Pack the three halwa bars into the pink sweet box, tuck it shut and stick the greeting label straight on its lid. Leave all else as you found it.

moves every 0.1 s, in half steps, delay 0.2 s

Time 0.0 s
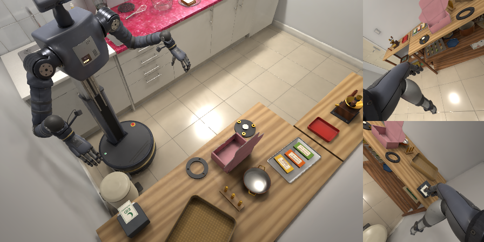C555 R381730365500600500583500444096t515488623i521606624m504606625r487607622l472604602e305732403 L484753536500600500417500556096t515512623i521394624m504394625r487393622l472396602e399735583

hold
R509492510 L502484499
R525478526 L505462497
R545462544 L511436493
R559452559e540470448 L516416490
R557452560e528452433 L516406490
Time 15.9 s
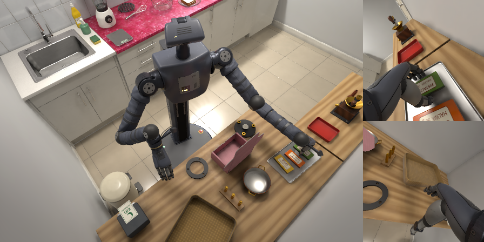C555 R469758358500600500541500409096t515488623i521606624m504606625r487607622l472604602e404763406 L668799396506599491419500442062t515492625i521415626m504415625r488414622l472412609e597753452

Lt500496500i500504500m500504500r500504500l500505500
Lm500505500r500505500l500506500
Lt500496500i500504500m500505500r500505500l500505500
Lt500496500i500505500m500505500r500505500l500505500
Lt500496500i500505500m500505500r500505500l500506500
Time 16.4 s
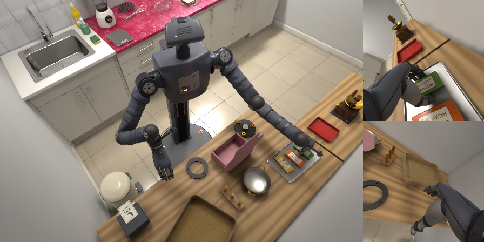C555 R469758358500600500541500409096t515488623i521606624m504606625r487607622l472604602e404763406 L668799396507599491419500442056t515489625i521418626m504418625r488418622l473417609e597753452

Lt500496500i500505500m500505500r500505500l500506500
Lt500501500i500506500m500505500r500505500l500505500
Lt500498500i500501500m500501500r500505500
Lt500492499i500502499r500501500
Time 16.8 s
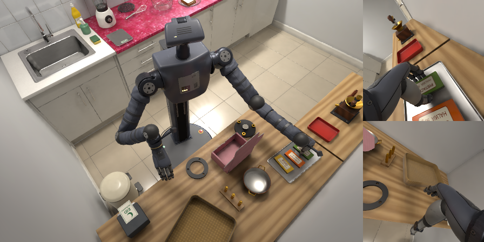C555 R469758358500600500541500409096t515488623i521606624m504606625r487607622l472604602e404763406 L668799396507599491419500442048t515486625i521423626m504423625r488423622l472424609e597753452

Lt500486498i500503499m500500499r500501500
Lt500486498i500504499m500501499
L500492500t500487498i500507499m500504499l500501500
L498478501
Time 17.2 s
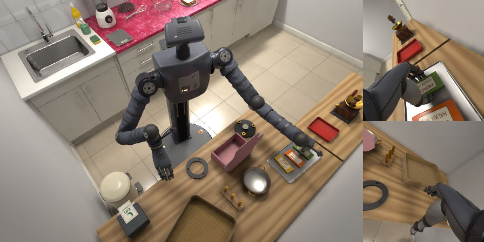C555 R469758358500600500541500409096t515488623i521606624m504606625r487607622l472604602e404763406 L668799396506599491419500442046t516485624i521424625m504424625r487425622l472427609e597753452

L500450500
L498426501500504500500
L491412506500514500500
L481414513500524500500e517514535
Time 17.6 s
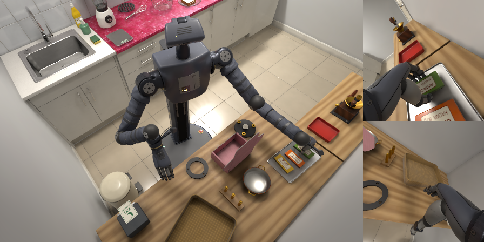C555 R469758358500600500541500409096t515488623i521606624m504606625r487607622l472604602e404763406 L668792396506599491419500442046t516485624i521424625m504424625r487424622l472428609e598752453

L475430517500532500500e517520543
L471450516502536499500e514522546
L471464516502538499500
L471472516500538500500
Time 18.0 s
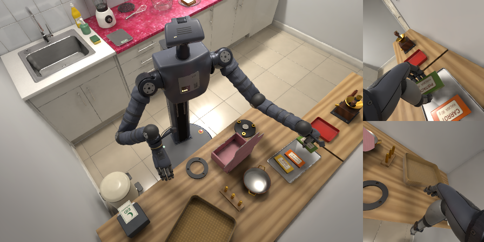C555 R469758358500600500541500409096t515488623i521606624m504606625r487607622l472604602e404763406 L665777398505599490411500455046t516485624i521424625m504424625r487424622l472428609e600755459

L471476516501538502500
L471478516501538502500t498488498r500503499
L471476516500538500500
L467476517500538500500
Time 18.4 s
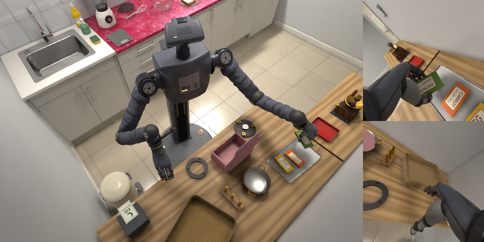C555 R469758358500600500541500409096t515488623i521606624m504606625r487607622l472604602e404763406 L658771401503599489402501482046t516485624i521424625m504424625r487424622l472428609e602759468

L465474517500538500500
L461474518500538500500
L457474519500538500500
L452472521501538502500
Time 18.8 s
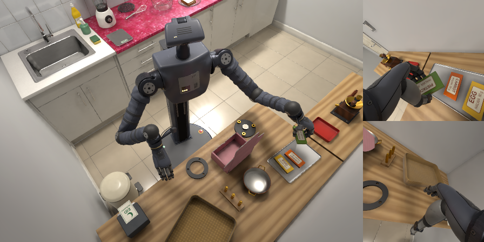C555 R469758358500600500541500409096t515488623i521606624m504606625r487607622l472604602e404763406 L651766405500599489400501510046t515485624i521425625m504424625r487425622l472428609e604762477

L444468523501538502500
L432466526500536500500
L420464527500534500500
L411462529501532502500e503500520
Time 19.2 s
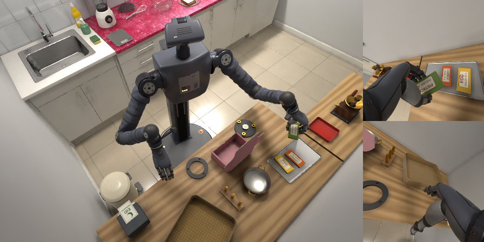C555 R469758358500600500541500409096t515488623i521606624m504606625r487607622l472604602e404763406 L639759410496599490408501540046t515485624i521425625m504424625r487425622l472428609e604764485

L404462529501530502500t500487499r501502499e520484528
L402462530500530500500e536466536
L402464528501530502500e544454534
L400468522501528502500e545446523
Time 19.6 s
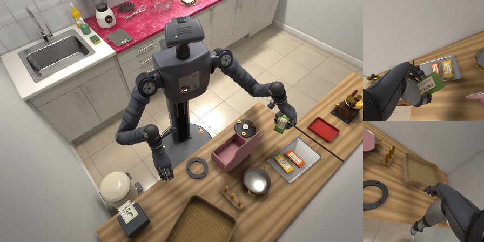C555 R469758358500600500541500409096t515488623i521606624m504606625r487607622l472604602e404763406 L622752415495599491419501558046t515485624i521425625m504424625r487425622l472428609e606763489

L397480508501522502500t501487498r500501500e540446504
L395494492501518502500e530452480
L398508473501512502500e519460456
L403522459e510468435
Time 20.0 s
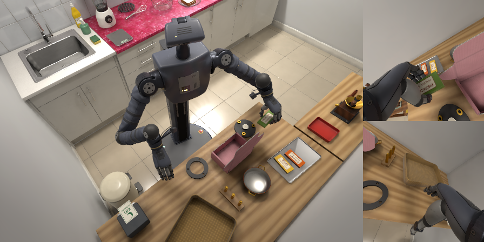C555 R469758358500600500541500409096t515488623i521606624m504606625r487607622l472604602e404763406 L601746419494599492432502573046t515485625i521425625m504424625r488424621l472428609e615753494

L407530452e501476423
L411534451501500502500e491478418
L413536450e487480419
L415544452e482480422
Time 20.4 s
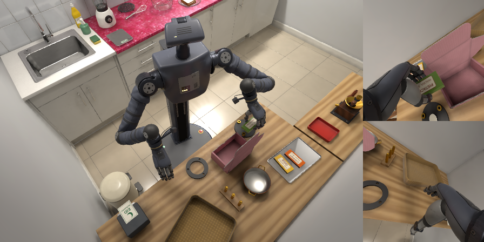C555 R469758358500600500541500409096t515488623i521606624m504606625r487607622l472604602e404763406 L580750412493599493436501577046t515485624i521425625m504424625r488424621l472428609e617746482

L426558453e481484437
L439570458e476506457
L459570469e476524477
L475560482
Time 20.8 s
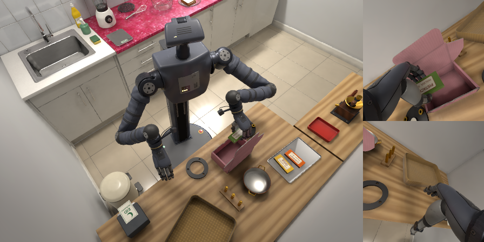C555 R469758358500600500541500409096t515488623i521606624m504606625r487607622l472604602e404763406 L563760402493600493436501577046t515485624i521425625m504424625r488424621l472428609e613742465

L489534490
hold
hold
hold
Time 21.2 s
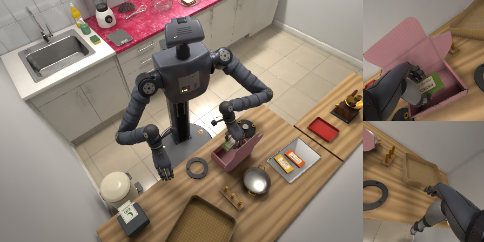C555 R469758358500600500541500409096t515488623i521606624m504606625r487607622l472604602e404763406 L556772397493599493436500577046t515485624i521425625m504424625r488424621l472428609e609746462

hold
L505518495
L510538489
L513556486501500502500
L513566486
